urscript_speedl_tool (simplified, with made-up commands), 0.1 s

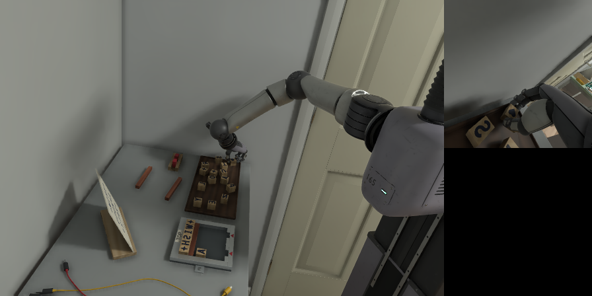R 138 670 1143, -5 97 24, 91 -5 40, 22, tips 12 20 105, 21 54 106, 5 54 106, -8 34 55. Base. Camera 1495, 7 48 88, 99 -14 0

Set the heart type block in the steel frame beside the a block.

speedl(in_tool([0.000, 0.000, 0.000, 0.00, 0.00, 0.00]), a=5)
rq_move(234)
set_thumb([0.009, 0.048, -0.017])
set_index([0.001, -0.010, 0.001])
set_middle([0.001, -0.003, -0.011])
set_ring([0.000, -0.002, -0.019])
set_base([0.000, 0.000, 0.00])
